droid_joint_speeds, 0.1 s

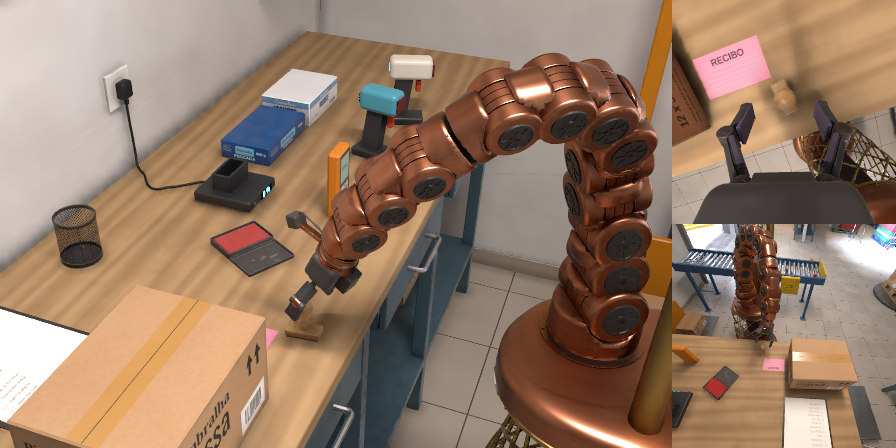R joints -30 5 -11 29 -1 11 56, 505 200 86, 41 -13 -90, -29 -96 1, 76. Torso joints 575. Camera 102 1140 910, 30 -78 -55, -93 -37 2

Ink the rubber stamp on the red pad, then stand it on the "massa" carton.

[0.13, 0.07, 0.05, 0.01, -0.05, -0.10, -0.08, 0.46, 0.000]
